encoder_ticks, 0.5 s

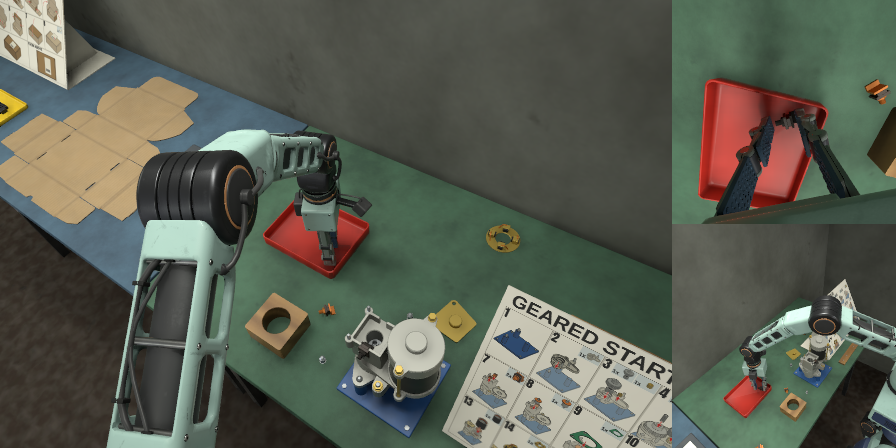R joints -30 60 -8 73 9 48 79, 578 257 881, -1 0 -100, -86 -51 1, 34. Torso joints 442. Base. Camera 163 -159 1719, 45 42 -79, 58 -81 -10
1707,2725,1956,2882,2154,2598,2946,34,442,0,0,2048

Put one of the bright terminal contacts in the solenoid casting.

1705,2687,1953,2891,2149,2627,2941,34,443,0,0,2048
